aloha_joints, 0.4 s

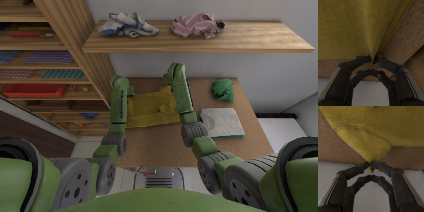R joints -13 15 34 69 149 100 59, 689 -56 907, 55 13 -83, -23 97 0, 0, tips 18 -9 144, 18 6 143, -18 5 143, -18 -5 143. L joints 1 11 22 81 31 -106 -51, 640 221 831, 44 6 -90, -12 99 0, 0, tips 19 11 144, 18 -5 143, -18 -5 142, -18 5 142. Torso joints 669. Base. Head 0 57. Camera 104 1 1502, 54 0 -84, 0 -100 0
[0.019, 0.187, 0.382, 1.416, 0.535, -1.842, -0.898, 0.00, 0.019, 0.011, 0.144, 0.018, -0.005, 0.143, -0.018, -0.005, 0.142, -0.018, 0.005, 0.142, -0.229, 0.259, 0.587, 1.200, 2.606, 1.740, 1.031, 0.00, 0.018, -0.009, 0.144, 0.018, 0.006, 0.143, -0.018, 0.005, 0.143, -0.018, -0.005, 0.143, 0.669, 0.000, 0.000, 0.000, -0.001, 1.000]

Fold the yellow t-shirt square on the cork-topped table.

[0.015, 0.140, 0.425, 1.482, 0.554, -1.887, -0.875, 0.00, 0.019, -0.010, 0.133, 0.018, 0.021, 0.126, -0.018, 0.020, 0.127, -0.018, -0.020, 0.127, -0.228, 0.253, 0.591, 1.206, 2.605, 1.743, 1.029, 0.00, 0.018, 0.011, 0.133, 0.018, -0.021, 0.126, -0.018, -0.021, 0.127, -0.018, 0.022, 0.127, 0.669, 0.000, 0.000, 0.000, -0.001, 1.000]
